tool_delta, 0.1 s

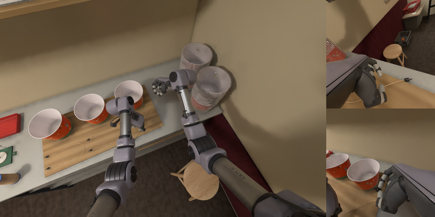R -40 662 403, -46 81 -37, -49 12 87, 0, tips 14 36 109, 22 54 110, 5 45 62, -12 43 56, -28 40 51. L -158 793 233, -12 99 -6, -97 -10 23, 9, tips 15 -29 109, 22 -64 110, 5 -43 75, -11 -40 66, -27 -38 60. Base. Camera 859, 0 91 42, 100 0 0

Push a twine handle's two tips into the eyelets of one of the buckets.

R510517483500500500501t508526482i499478482m500500500r500500500l500500500 L500500500500500500501t500500500i500500500m500500501r500500499l500500501
